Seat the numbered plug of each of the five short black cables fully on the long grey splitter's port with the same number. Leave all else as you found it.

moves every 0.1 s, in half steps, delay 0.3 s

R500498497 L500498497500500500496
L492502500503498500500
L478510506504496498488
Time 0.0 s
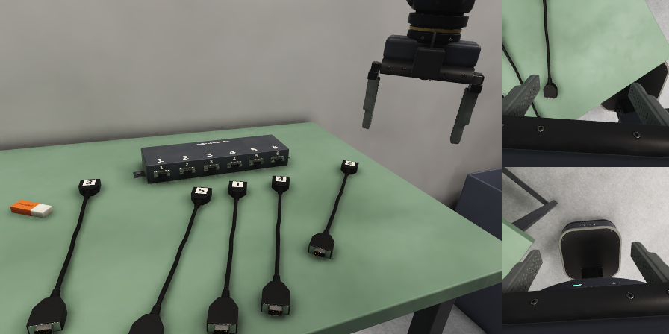C526 R655533353500600500592500461110e678465278 L562544371500600500592500461110e547463297

L457522514507492498500
L438530522511490497490
L424538528514486497500
L413544531517484497490
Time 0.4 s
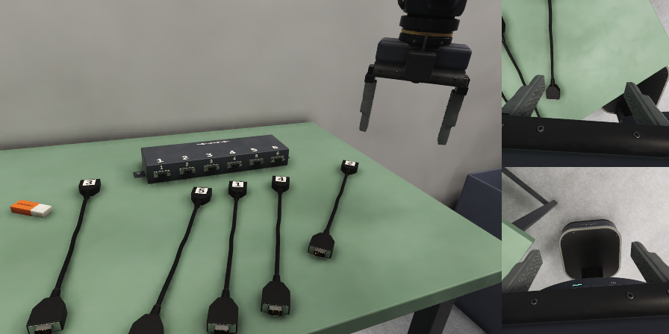C526 R655532353500600500592500461110e678465278 L558546372501600502593500463098e547463297

L410544531517484497500
L408542531518484498490
L409544532517484499500
L409544532516484498490
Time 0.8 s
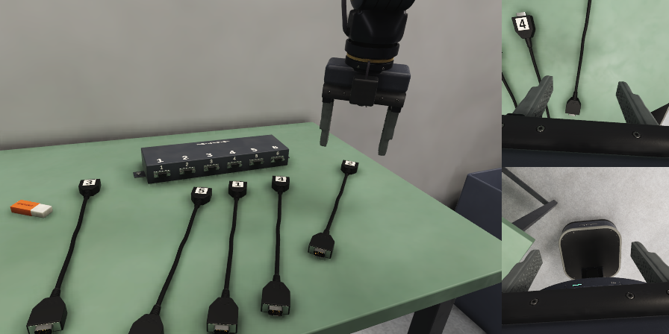C526 R655533353500600500592500461110e678465278 L542555378503599512596501473078e546463299

L408544534517484497500
L409544532518484498492
L412542529518484498500
R503500497 L419538528516486498496
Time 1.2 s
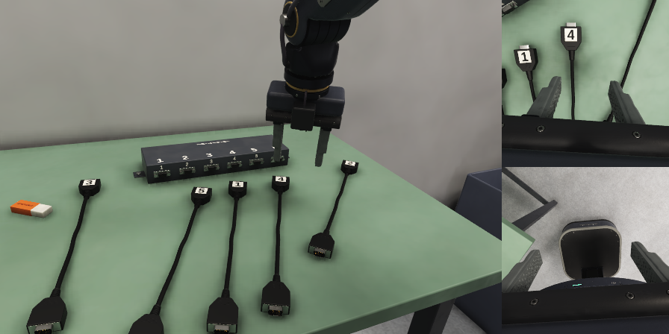C526 R655533353500600500592500461110e678465278 L522564385502597523599501484058e544466307

L438528522513490498500
L458518515510492498500
L475510509
L490502502503498500500
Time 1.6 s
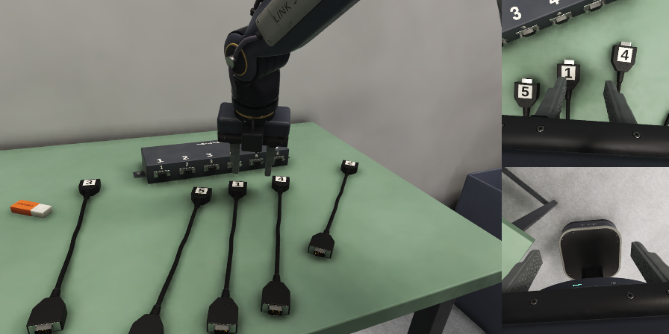C526 R655533353500600500592500461110e678465278 L504573392501594534600501495046e539472317

hold
hold
hold
hold
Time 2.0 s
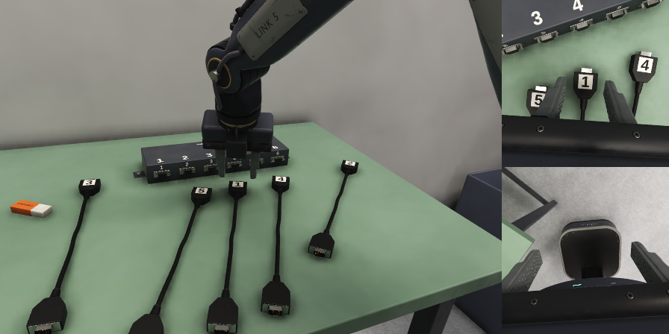C526 R655533353500600500592500461110e678465278 L499576394501593538600500498046e535475319

hold
L503496497
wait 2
L501500499
L501506501
L502516507
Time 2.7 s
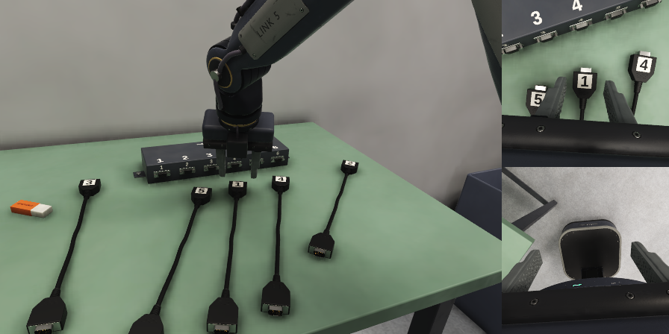C526 R655533353500600500592500461110e678465278 L499575393501593538600500498046e536475319

L500526506
L500530503
L501526501
L503520500
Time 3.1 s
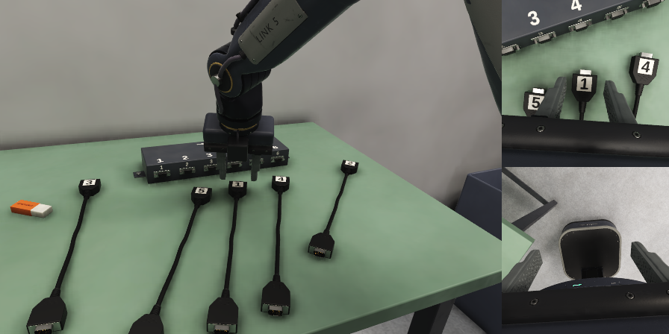C526 R655533353500600500592500461110e678465278 L499578395501593538600500498046e535476320

L501510499500498500500
hold
L500498497
L500498497500500500476
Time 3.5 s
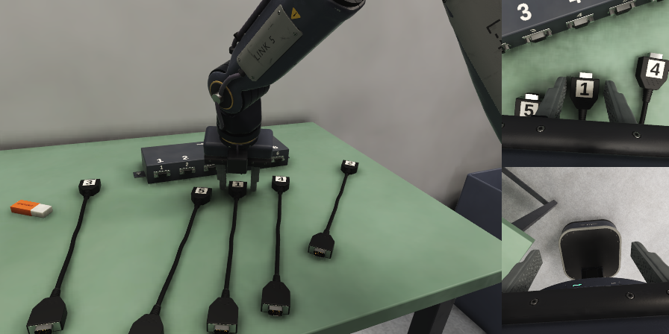C526 R655533353500600500592500461110e678465278 L499584395501593538600500498046e533479323

hold
hold
hold
hold
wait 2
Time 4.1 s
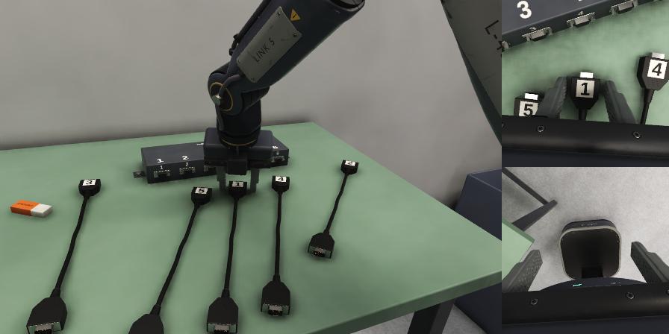C526 R655533353500600500592500461110e678465278 L499584395501593538600500499041e533479323

hold
L501482499
L497466497
L480456495500494500500
L460458493500486500500
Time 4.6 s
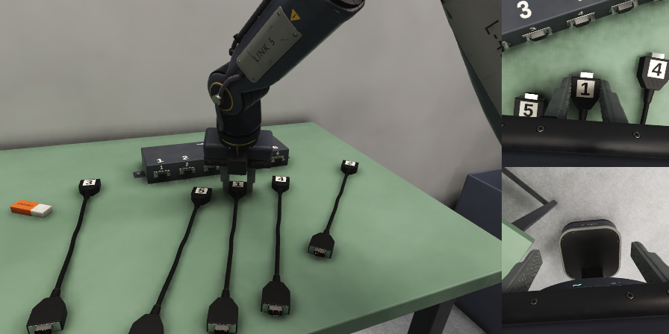C526 R655533353500600500592500461110e678465278 L499584395501593537600500499033e533479323

L433472489500476500500
L413488487500470500500
L403498486500468500500
L406500486501468501500
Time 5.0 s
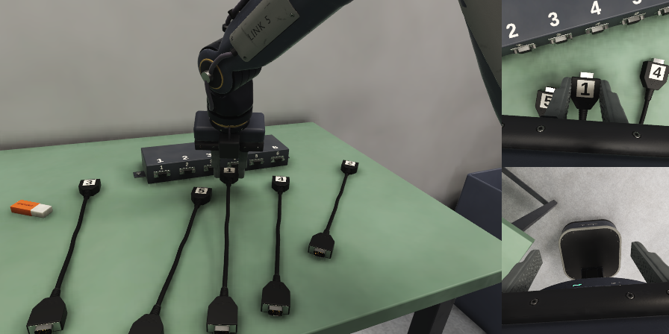C526 R655533353500600500592500461110e678465278 L493576394498593537600500506033e534477321

L415506488501470501500
L433514495501476501500
L459522500500486500500
L483524501
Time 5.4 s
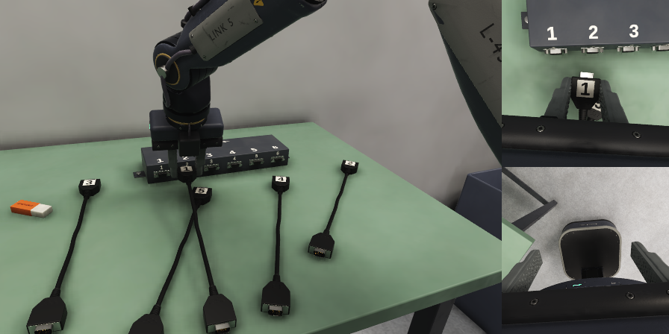C526 R655533353500600500592500461110e678465278 L473576392490593536596500529033e530481324

L496516502
L500504500
hold
hold
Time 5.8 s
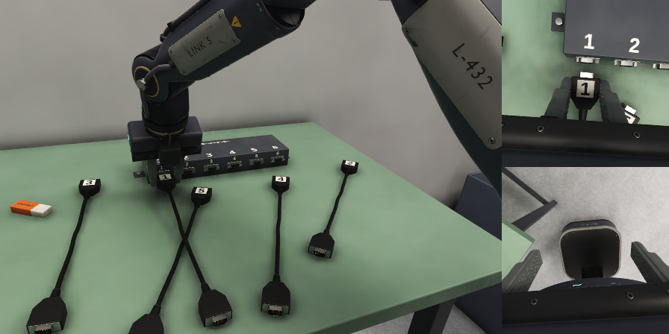C526 R655533353500600500592500461110e678465278 L466581392487593535593499537033e527487328

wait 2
L499498501500498500500
L499498504
L499498507
L497496509
L496498510
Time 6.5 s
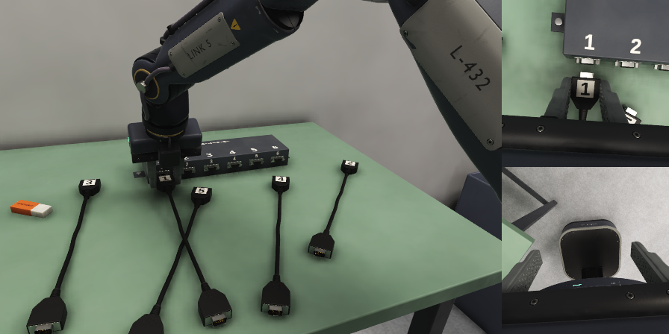C526 R655533353500600500592500461110e678465278 L465581392487593535593499537033e526488328

L496498510
L495498514501500501500
L492498517
L493498519
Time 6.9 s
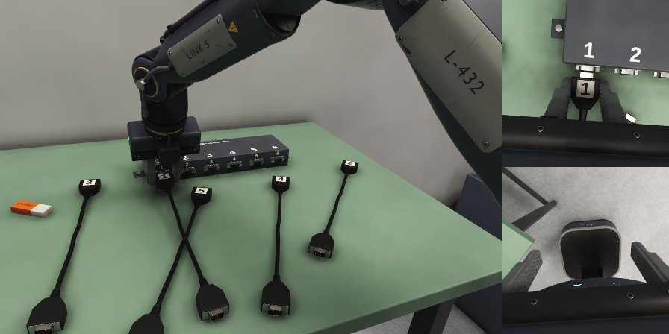C526 R655533353500600500592500461110e678465278 L465581394487593534593499538033e526489330

L493498519
L493498513
L499498504
L501498499
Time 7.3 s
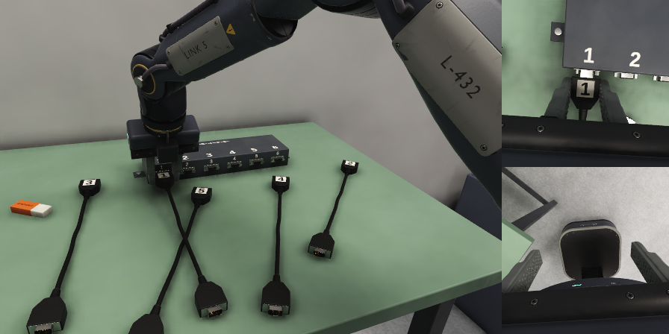C526 R656533352500600500592500461110e678465278 L464581395487594533593499537033e525491331

L503498494
hold
hold
L503498494500500500510
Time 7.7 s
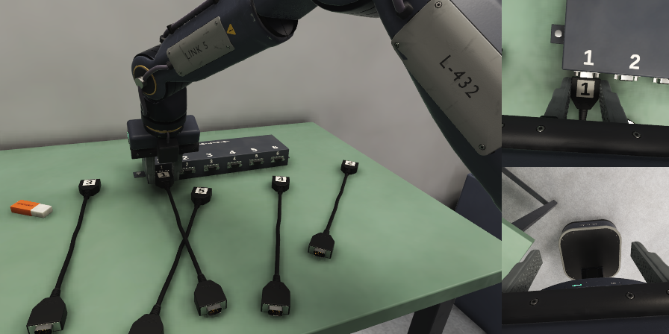C526 R655533353500600500592500461110e678465278 L464581396486593534593500538033e526491331

L503498494500500500506
hold
hold
L501496496
hold
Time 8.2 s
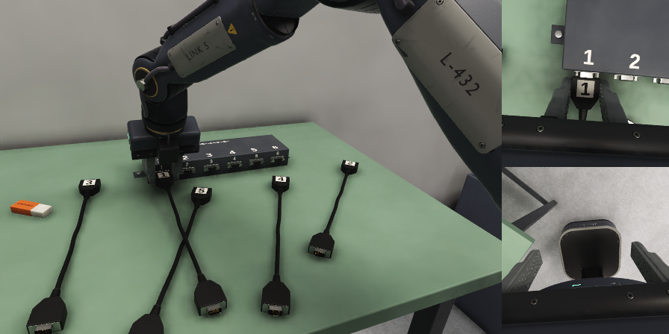C526 R655533353500600500592500461110e678465278 L464581396486592535593500538033e526490330

L501494499
L501480496
L503464494
L500456492
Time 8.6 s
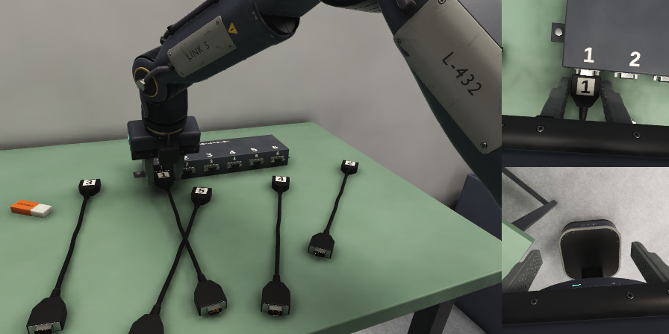C526 R655533352500600500592500461110e678465278 L464581395486593535593500538039e526490330

L493460490503500500503
L461474488509504503500
R500498497 L430490484516510507505
L406500477521512506500
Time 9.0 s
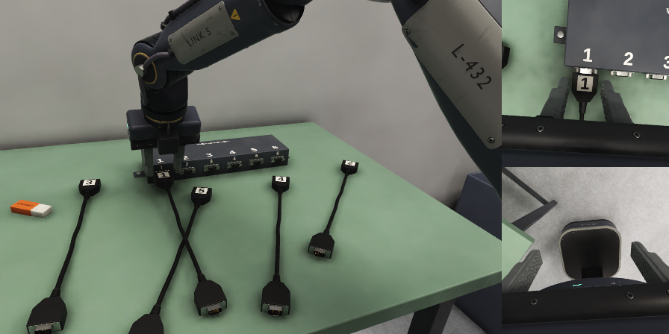C526 R655533353500600500592500461110e678465278 L465575394486593535593500538039e527487328

L400504477523514508500
L405504479523512508500
L415504483520510508500
L442506492514508505500
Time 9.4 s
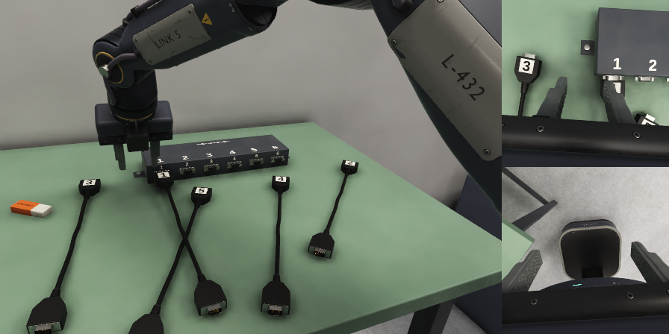C526 R655533353500600500592500461110e678465278 L451572392485588545595499532044e520490324

L466508501509504503500
L484506502
hold
hold
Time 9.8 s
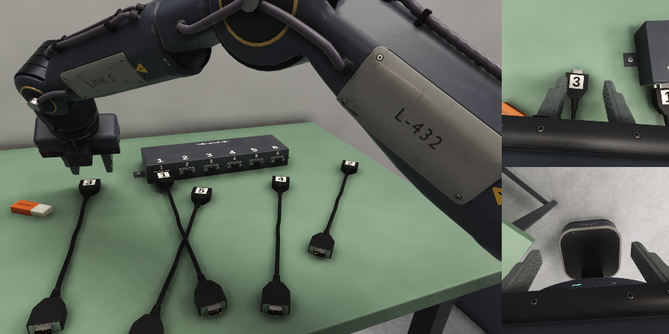C526 R655533352500600500592500461110e678465278 L434574389485581557597500525044e508501319

hold
L499514504
L497530509501502501500
L499540507
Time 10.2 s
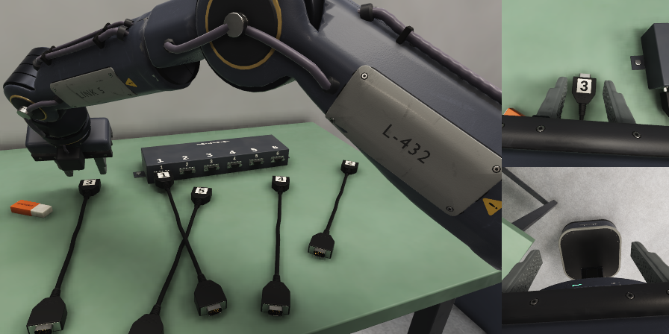C526 R655533353500600500592500461110e678465278 L432575389485580558597500524044e507504319

L499534501
L500520497
hold
hold
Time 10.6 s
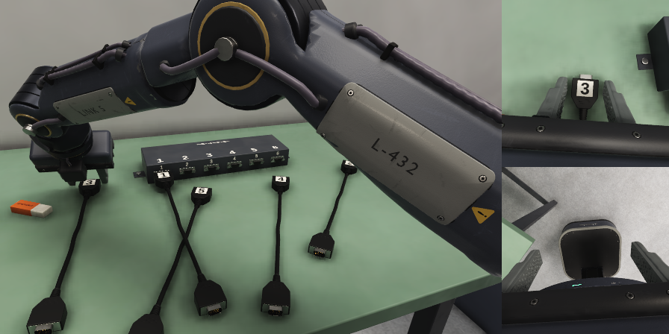C526 R655533353500600500592500461110e678465278 L431582391486580559597500523044e505508320

L503496497500500500478
hold
hold
L501498499
hold
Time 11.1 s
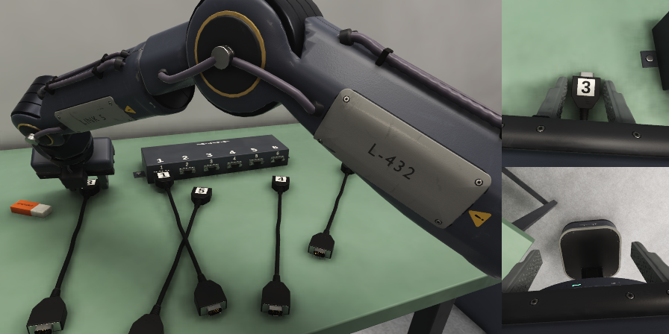C526 R655533353500600500592500461110e678465278 L431583391486579559597500523044e504509320

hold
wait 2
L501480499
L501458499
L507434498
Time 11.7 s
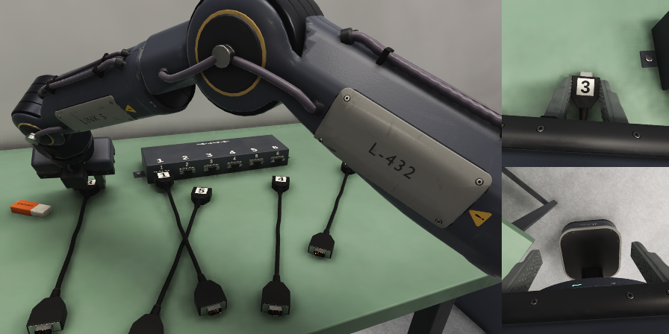C526 R655533353500600500592500461110e678465278 L431583391486580559597500523033e505509320

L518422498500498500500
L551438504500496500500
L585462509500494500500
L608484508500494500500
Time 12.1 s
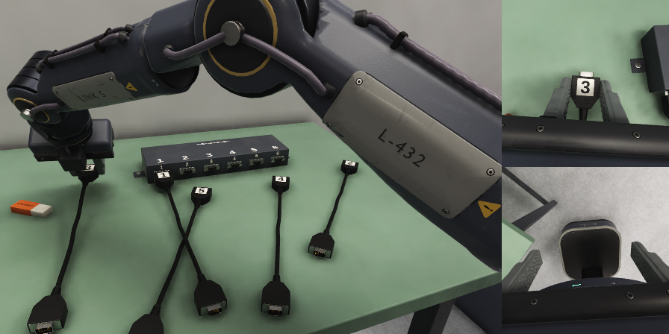C526 R655533353500600500592500461110e678465278 L432574391485579559597500524034e506505320

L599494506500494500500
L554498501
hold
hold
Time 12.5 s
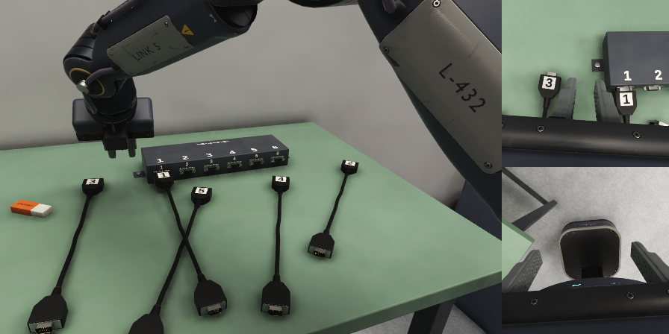C526 R656533353500600500592500461110e678465278 L450567393483579558596501528022e517489318

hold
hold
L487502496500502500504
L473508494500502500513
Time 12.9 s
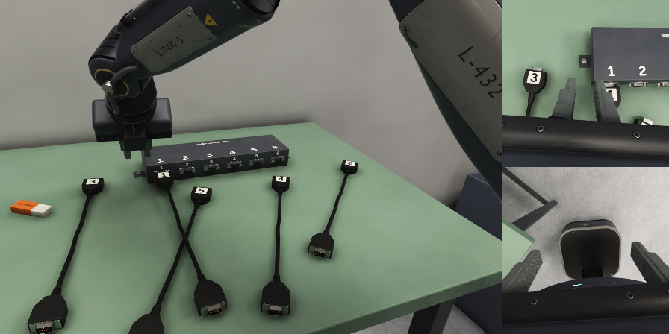C526 R655533353500600500592500461110e678465278 L454567393482579558596501529022e521485317

L452518490500504500500
L440520490500506500521
L432524488500508500500
L436522489500508500507
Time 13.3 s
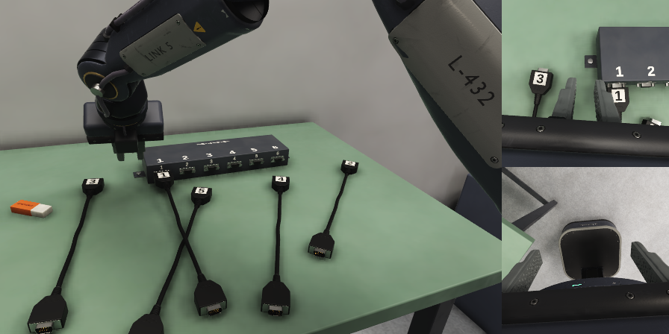C526 R655533353500600500592500461110e678465278 L450569392483580558596500528022e519487318

L449518490
L466510493500502500500
L483502495
hold
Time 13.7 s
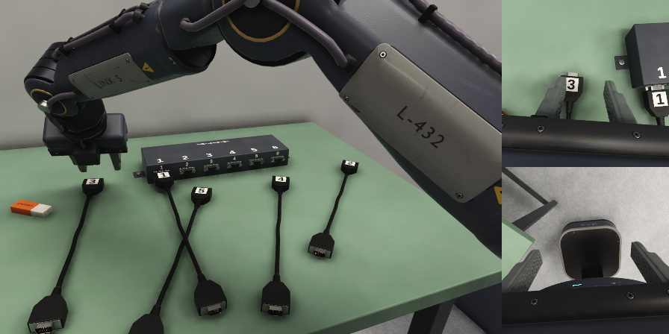C526 R655533353500600500592500461110e678465278 L436574391487580558597500522046e510499319

L501498499501500501500
hold
L500498497
L500500497
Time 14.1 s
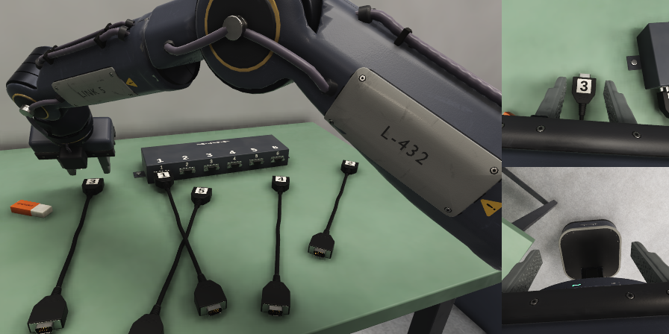C526 R655533353500600500592500461110e678465278 L433575390487580558598500522046e506504320

L499514504
L497528509501500499500
L497536506
L499532501
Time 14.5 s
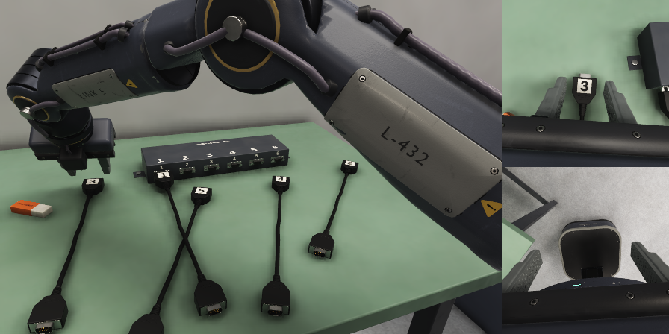C526 R655533353500600500592500461110e678465278 L433576390487580559598500522046e506504319

L501518499
hold
hold
L500498497500500500476
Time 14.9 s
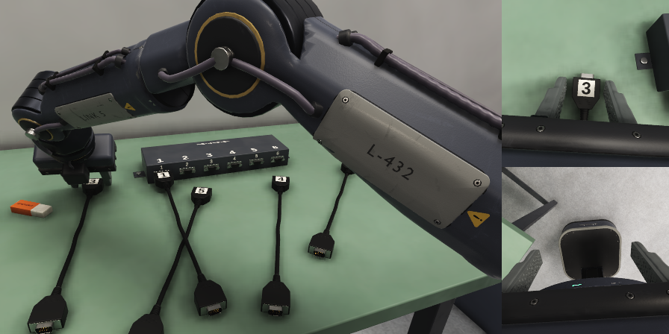C526 R655533353500600500592500461110e678465278 L432583392487580559598500522046e504509321

hold
hold
L503496497
hold
hold
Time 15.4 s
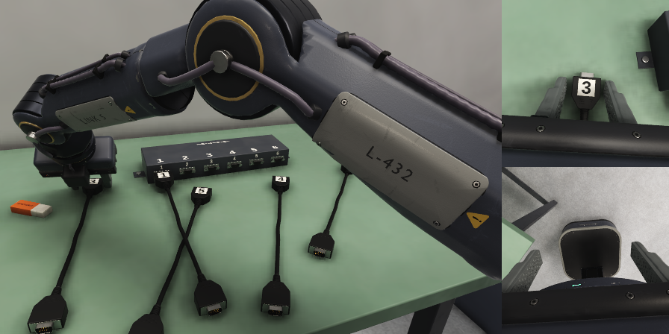C526 R655533353500600500592500461110e678465278 L432583392487580559598500522046e504510321

hold
hold
L501480499
L501458499
L507434498
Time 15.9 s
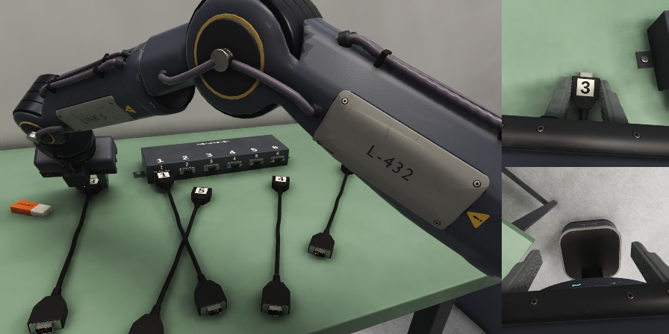C526 R655533353500600500592500461110e678465278 L432583392487580559598500522033e504510321

L517424499
L550436503500496500500
L584464505500494500500
L605482505500492500500
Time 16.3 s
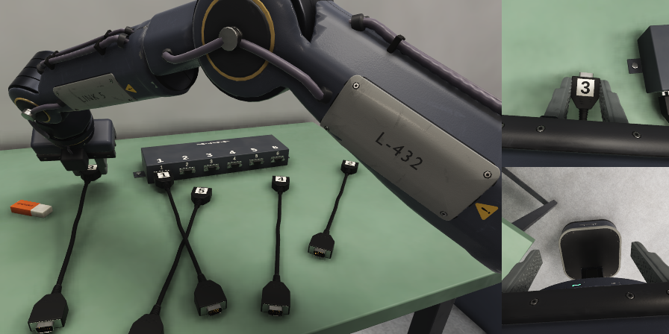C526 R655533353500600500592500461110e678465278 L433574392487580559598500522033e506506320

L609492507500492500500
L609498507500492500500
L612500507499492499500
L609498507499490499500
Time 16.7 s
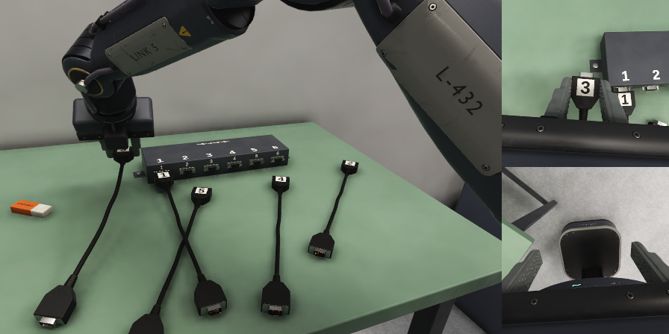C526 R655533353500600500592500461110e678465278 L451567393484579559596500526033e517489318

L609500507500490500500
L605508508500492500500
L591520509500494500500
L555538508500496500500
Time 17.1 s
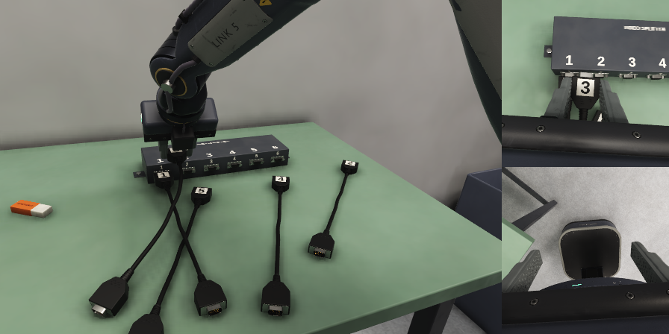C526 R655533353500600500592500461110e678465278 L474567396480579557594500533033e529477315

L526552505
L506552503
L501538501
L500518500
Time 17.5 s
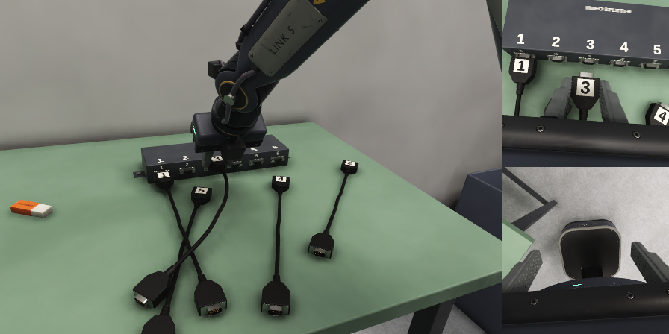C526 R655533353500600500592500461110e678465278 L489573398477579557593500537033e535473315

hold
hold
hold
hold
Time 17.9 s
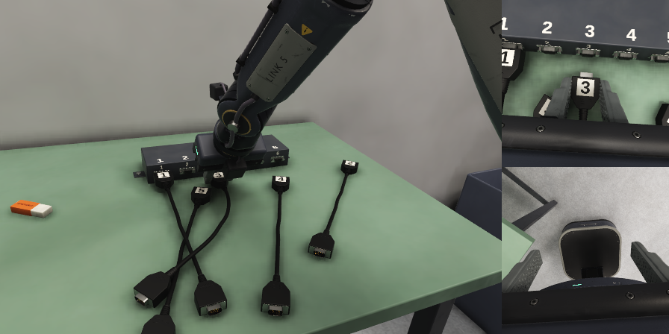C526 R655533353500600500592500461110e678465278 L489581398478579557593500537033e531477318

hold
hold
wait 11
L499498507500498500500
L495498514
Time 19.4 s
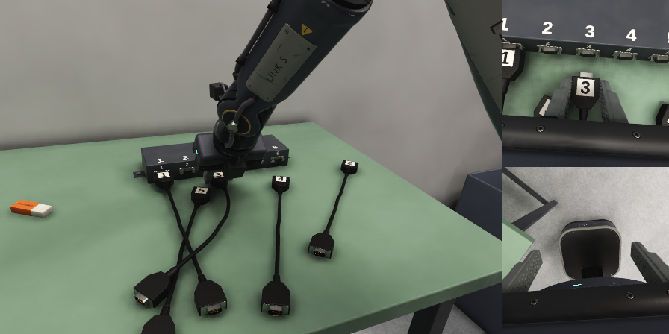C526 R655533353500600500592500461110e678465278 L489581398478579557593500537033e531477318

L495498517
L493498516
L496496513
L496496510
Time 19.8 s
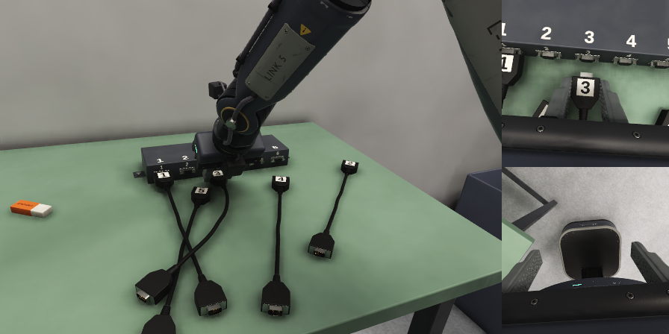C526 R655533353500600500592500461110e678465278 L489581401477580556593500537033e531478320

L496498510
L496498510
L496498513
L493498519
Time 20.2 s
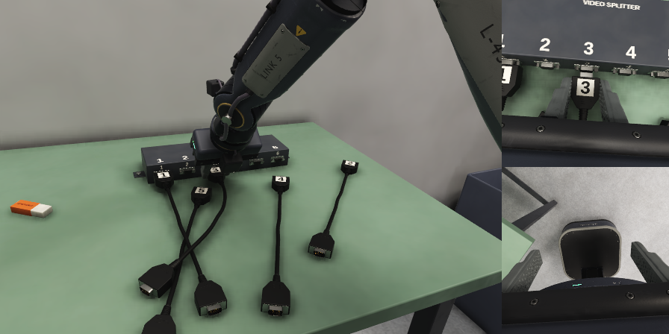C526 R655533353500600500592500461110e678465278 L487581404477580556593500537033e532479323

L492498520
L493498519
L495498511
L499498504
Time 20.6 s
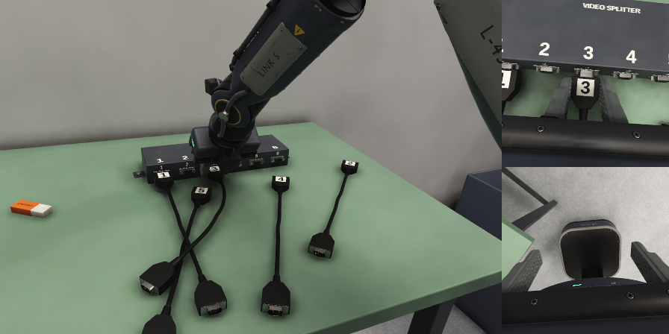C526 R655533352500600500592500461110e678465278 L487580405478580555593500537033e532480324

L500498500
L503498494
hold
hold
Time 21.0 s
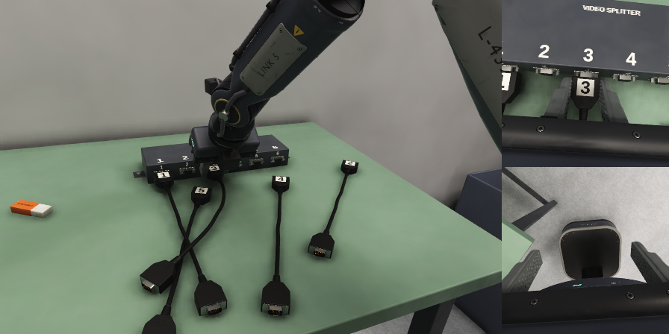C526 R655533353500600500592500461110e678465278 L487580405478580556593500537033e532481325

hold
L504498496499500499510
L504498496499500499506
hold
hold
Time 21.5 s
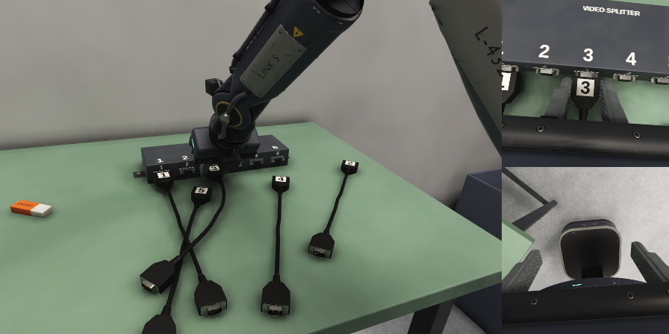C526 R655533353500600500592500461110e678465278 L487581405477579556593500537033e532480324

L501488496
L500472494
L504460493
L508460491500502500500
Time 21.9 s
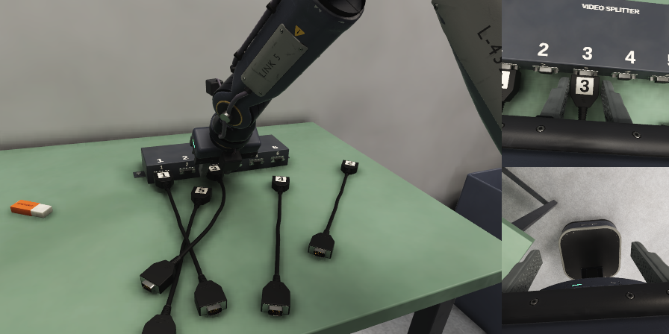C526 R655533352500600500592500461110e678465278 L487581405477580556593500537039e532480324

L524474492496508499503
L544490492490518499500
L562500493486524498500
L569504491484528499500
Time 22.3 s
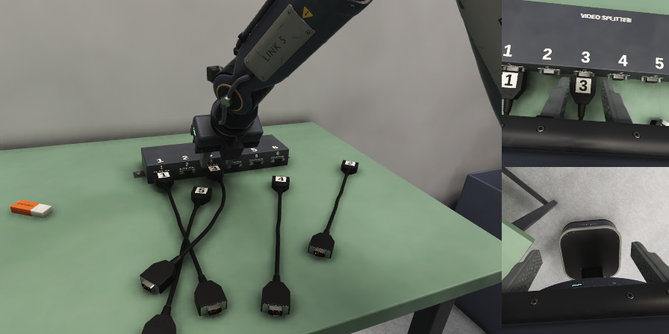C526 R655533353500600500592500461110e678465278 L488574404478580556593500537039e535477321

L576506492483532498505
L578506491481532496500
L571506492483528498500
L565504492486526498500
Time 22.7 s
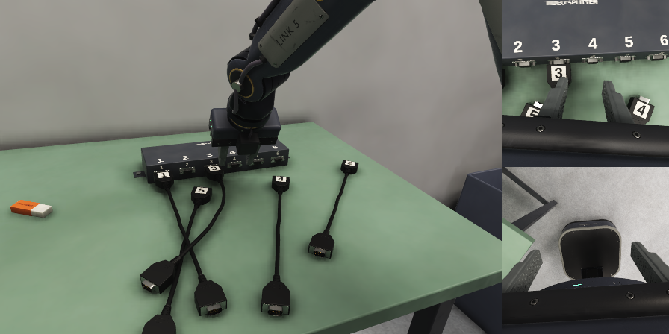C526 R655533353500600500592500461110e678465278 L499574403487585551598502522042e538474320

L551502493489522498500
L539500493490516499500
L524500495494510500503
L511500497
